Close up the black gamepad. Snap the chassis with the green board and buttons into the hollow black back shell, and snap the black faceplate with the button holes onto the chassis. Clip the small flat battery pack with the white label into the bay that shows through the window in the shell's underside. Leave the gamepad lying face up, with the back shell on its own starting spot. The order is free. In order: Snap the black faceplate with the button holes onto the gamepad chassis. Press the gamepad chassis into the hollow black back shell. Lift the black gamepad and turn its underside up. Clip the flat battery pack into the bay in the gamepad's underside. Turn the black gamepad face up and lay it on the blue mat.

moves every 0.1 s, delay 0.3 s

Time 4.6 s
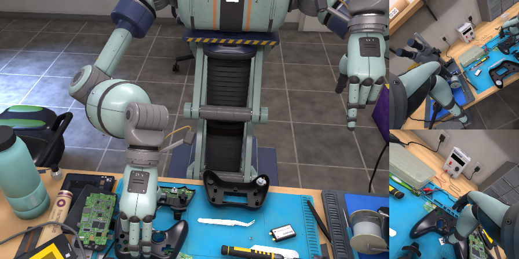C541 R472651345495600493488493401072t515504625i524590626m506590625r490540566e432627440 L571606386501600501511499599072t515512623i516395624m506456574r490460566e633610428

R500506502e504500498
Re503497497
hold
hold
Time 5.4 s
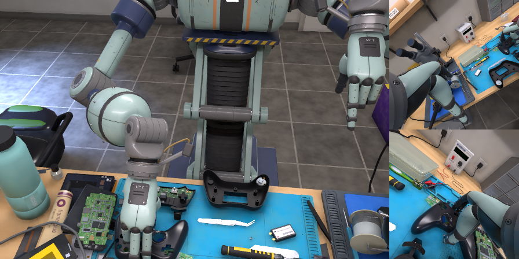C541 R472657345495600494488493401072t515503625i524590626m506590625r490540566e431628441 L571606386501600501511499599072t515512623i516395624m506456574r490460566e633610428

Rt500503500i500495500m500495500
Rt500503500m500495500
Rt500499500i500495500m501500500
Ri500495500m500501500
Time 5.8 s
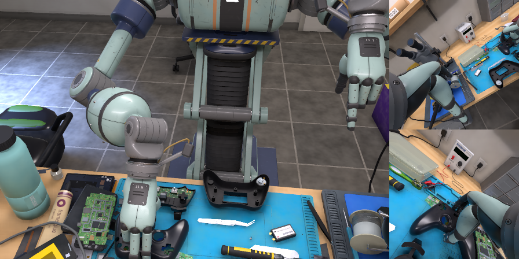C541 R472657345495600494488493401064t515506625i524587625m506584625r490540566e431628441 L571606386501600501511499599072t515512623i516395624m506456574r490460566e633610428

Ri500500499m500499500
Rt500516499i499495500m500492499r500500499
Rt502532496i499488499m500485497r500500497
Rt503542491i498480497m499480495
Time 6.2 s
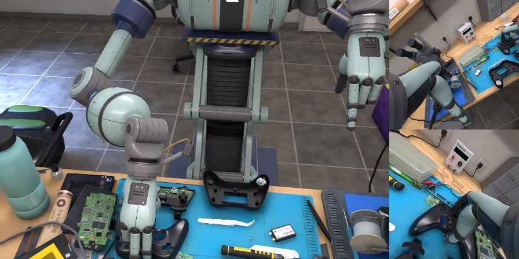C541 R472657345495600494488493401063t515505625i524583626m506583625r490540566e431628441 L571606386501600501511499599072t515512623i516395624m506456574r490460566e633610428

Rt503539492i499479497r500500497
Rt503541490i498477496m499477494r500500497
R500497502m500478494
R500489502r500500497
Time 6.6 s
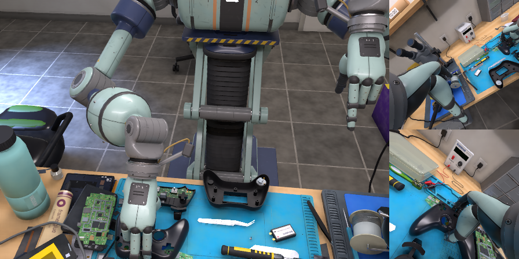C541 R472657345495600494488494401058t515509625i524582625m506582625r490540564e431628441 L571606386501600501511499599072t515512623i516395624m506456574r490460566e633610428

R500479502r500501497
R501472504
R503471509499500500500r500501497
R507477523497500500500
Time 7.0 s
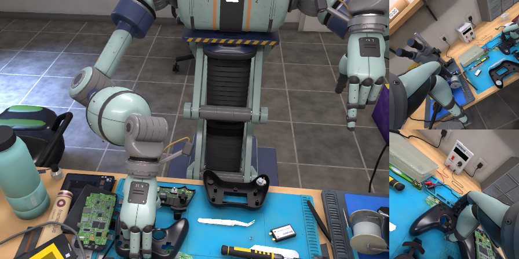C541 R472654345495600494488494401057t515509625i523581625m506581625r490540560e431626440 L571606386501600501511499599072t515512623i516395624m506456574r490460566e633610428

R510486537495500500500
R512494545495499500500r500501499
R513497544495499500500e489512515
R510499535496500500500
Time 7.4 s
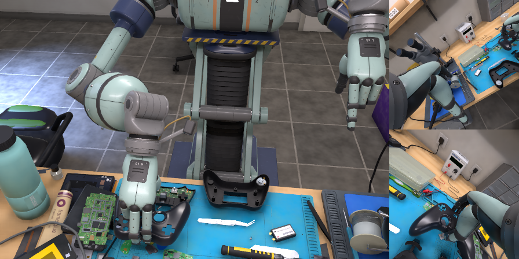C541 R474644352495599491488490401057t515509625i523581625m506581625r490542557e427627442 L571606386501600501511499599072t515512623i516395624m506456574r490460566e633610428

R507499524498500500500
R504500513
hold
hold
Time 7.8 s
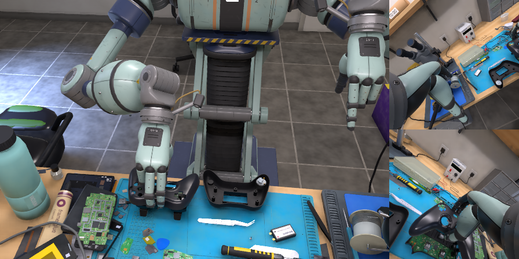C541 R478642366495599484489483402057t515509625i523581625m506581625r490543556e423630447 L571605386501600501511499599072t515512623i516395624m506456574r490460566e633610428

hold
hold
R500506509500499500500
R500513517501499501500
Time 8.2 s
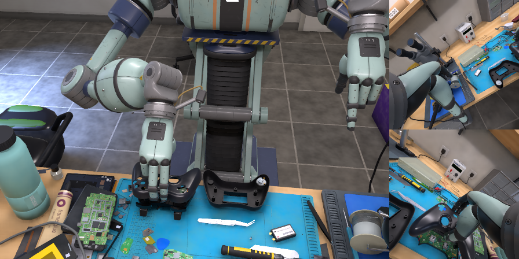C541 R479643369495598483489483402057t515509625i523581625m506581625r490543556e423631448 L571606386501600501511499599072t515512623i516395624m506456574r490460566e633610428

R500515516
R500514510501499500500
R500513505
R499513502
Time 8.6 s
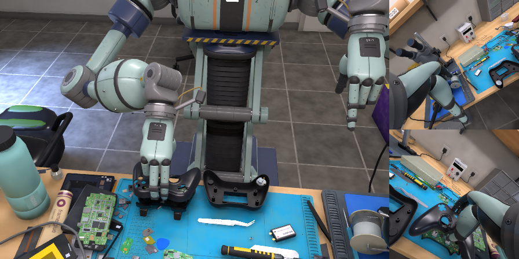C541 R479646373495599484490484402057t515509625i523581625m506581625r490543556e421634452 L571606386501600501511499599072t515512623i516395624m506456574r490460566e633610428

R499510500
R500507500
R500506500
R500505500
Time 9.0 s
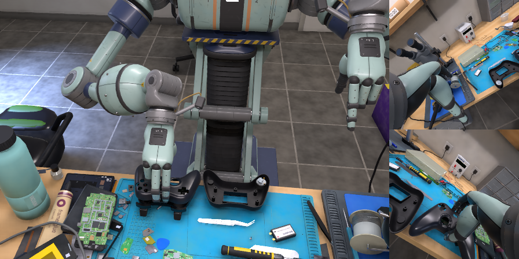C541 R479652375495599485491485402057t515509625i523581625m506581625r490543556e420636454 L571606386501600501511499599072t515512623i516395624m506456574r490460566e633610428

R500506501
R500508501t502541490i499478496r500501500
hold
hold
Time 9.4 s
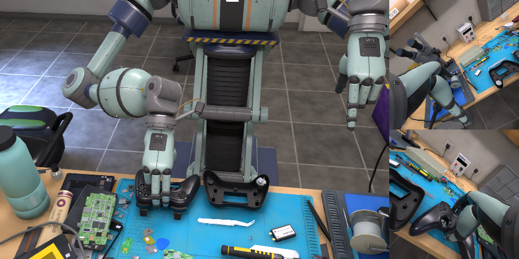C541 R479655374495599485491484402057t515509625i523581625m506581625r490543556e420637455 L571605386501600501511499599072t515512623i516395624m506456574r490460566e633610428

R500503501
R500498502
R500493502
R500486502
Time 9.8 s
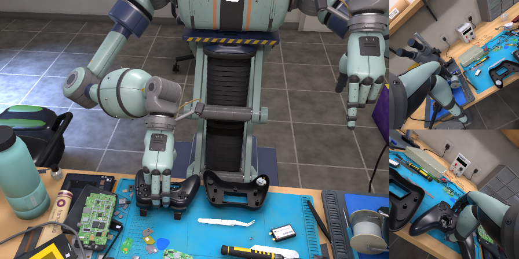C541 R479655374495599484491484402058t515509625i524581625m506581625r490543556e421637455 L571605386501600501511499599072t515512623i516395624m506456574r490460566e633610428

R501478501e501489489
R502474501
R510473500
R520475498
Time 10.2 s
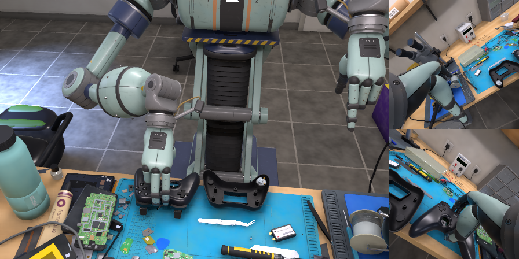C541 R478652375495599485491485402057t515509625i524581625m507581625r490543556e421636454 L571606386501600501511499599072t515512623i516395624m506456574r490460566e633610428

R534484496501500499500
R546491494502500499500
R550495493502499499500
R547496494502499499500
